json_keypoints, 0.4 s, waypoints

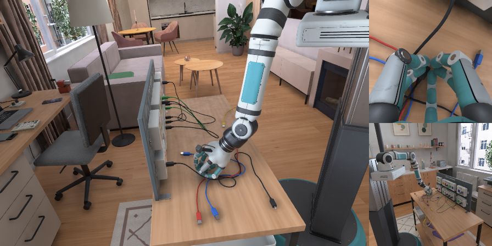R 413 495 830, 59 16 -79, 1 -98 -19, 15, tips 0 -16 143, 13 -4 141, 9 11 142, -7 15 143, -14 -8 142. Base. Camera 108 1088 1410, 45 -75 -48, -88 -47 -9
{"arm": {"points": [341.4, 476.6, 924.6, 412.4, 512.5, 833.1, 412.8, 478.2, 826.6], "thumb": [0.0, -15.9, 142.8], "index": [12.6, -3.9, 141.2], "middle": [8.5, 11.1, 141.6], "ring": [-7.3, 14.8, 142.8], "little": [-14.2, -7.7, 142.4]}, "base": [0.0, 0.0, 0.000]}

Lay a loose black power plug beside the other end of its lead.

{"arm": {"points": [349.6, 464.4, 948.3, 420.8, 499.1, 856.7, 421.1, 467.1, 850.6], "thumb": [0.0, -14.9, 143.8], "index": [11.8, -3.7, 142.7], "middle": [8.1, 10.9, 142.3], "ring": [-7.0, 10.4, 141.9], "little": [-12.2, -3.8, 141.7]}}
